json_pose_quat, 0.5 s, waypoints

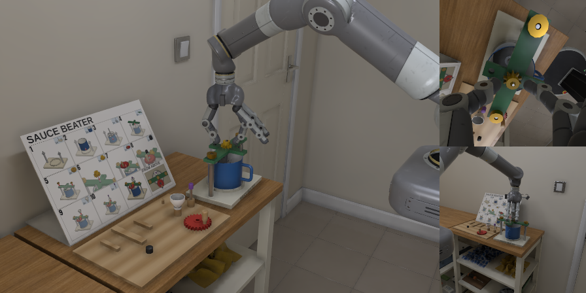R 694 15 178, -5 -3 -100, -88 -46 6, 37, tips 0 -32 176, 30 119 162, 0 29 178, -30 119 162. Camera -42 1059 669, 54 -75 -38, -80 -60 3
{"arm": {"position": [0.694, 0.015, 0.178], "rotation": [0.025, 0.856, -0.517, -0.012], "gripper": 0.037, "thumb": [0.000, -0.032, 0.176], "index": [0.030, 0.119, 0.162], "middle": [0.000, 0.029, 0.178], "ring": [-0.030, 0.119, 0.162]}}

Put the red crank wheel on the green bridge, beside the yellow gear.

{"arm": {"position": [0.660, 0.083, 0.200], "rotation": [0.051, 0.889, -0.454, 0.042], "gripper": 0.027, "thumb": [0.000, -0.027, 0.175], "index": [0.030, 0.122, 0.159], "middle": [0.000, 0.020, 0.176], "ring": [-0.030, 0.122, 0.159]}}
